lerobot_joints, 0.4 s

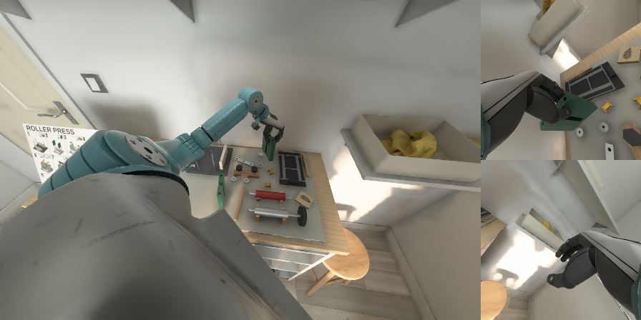R joints 4 51 12 131 60 -58 5, 450 -290 1183, 43 20 -88, 80 38 47, 40, tips 15 19 124, 24 74 126, 6 74 125. L joints 30 42 -6 88 55 -77 -23, 522 399 1050, 2 5 -100, -90 44 0, 12, tips 16 -32 124, 24 -59 125, 7 -59 125. Torso joints 446. Base. Head 51 47. Camera 80 63 1502, 42 53 -73, 78 -62 0
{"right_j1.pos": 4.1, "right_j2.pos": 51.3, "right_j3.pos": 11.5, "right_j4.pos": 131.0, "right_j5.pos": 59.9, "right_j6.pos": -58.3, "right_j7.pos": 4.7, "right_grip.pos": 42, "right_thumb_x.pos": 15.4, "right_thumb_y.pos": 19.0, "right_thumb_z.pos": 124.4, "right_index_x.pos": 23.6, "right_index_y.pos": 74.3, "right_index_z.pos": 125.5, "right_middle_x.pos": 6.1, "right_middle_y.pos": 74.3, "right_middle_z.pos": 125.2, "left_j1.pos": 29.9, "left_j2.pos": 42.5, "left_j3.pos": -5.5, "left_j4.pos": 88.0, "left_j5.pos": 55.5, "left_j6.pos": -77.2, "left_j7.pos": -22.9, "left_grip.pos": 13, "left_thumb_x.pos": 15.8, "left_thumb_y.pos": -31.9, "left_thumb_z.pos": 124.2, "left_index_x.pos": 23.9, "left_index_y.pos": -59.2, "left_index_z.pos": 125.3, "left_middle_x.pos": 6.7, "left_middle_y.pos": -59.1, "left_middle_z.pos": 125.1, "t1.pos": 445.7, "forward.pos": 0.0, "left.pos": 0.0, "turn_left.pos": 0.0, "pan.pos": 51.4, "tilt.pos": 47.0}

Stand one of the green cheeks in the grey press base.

{"right_j1.pos": 3.9, "right_j2.pos": 51.2, "right_j3.pos": 11.7, "right_j4.pos": 131.1, "right_j5.pos": 59.9, "right_j6.pos": -58.3, "right_j7.pos": 4.6, "right_grip.pos": 42, "right_thumb_x.pos": 15.2, "right_thumb_y.pos": 18.4, "right_thumb_z.pos": 124.5, "right_index_x.pos": 23.6, "right_index_y.pos": 74.3, "right_index_z.pos": 125.5, "right_middle_x.pos": 6.0, "right_middle_y.pos": 73.8, "right_middle_z.pos": 125.4, "left_j1.pos": 26.8, "left_j2.pos": 44.0, "left_j3.pos": -4.0, "left_j4.pos": 103.9, "left_j5.pos": 43.0, "left_j6.pos": -84.9, "left_j7.pos": 2.2, "left_grip.pos": 0, "left_thumb_x.pos": 18.3, "left_thumb_y.pos": -56.3, "left_thumb_z.pos": 115.1, "left_index_x.pos": 21.7, "left_index_y.pos": -48.4, "left_index_z.pos": 121.1, "left_middle_x.pos": 5.2, "left_middle_y.pos": -47.5, "left_middle_z.pos": 120.0, "t1.pos": 445.8, "forward.pos": -0.1, "left.pos": 0.1, "turn_left.pos": 0.0, "pan.pos": 51.4, "tilt.pos": 47.0}
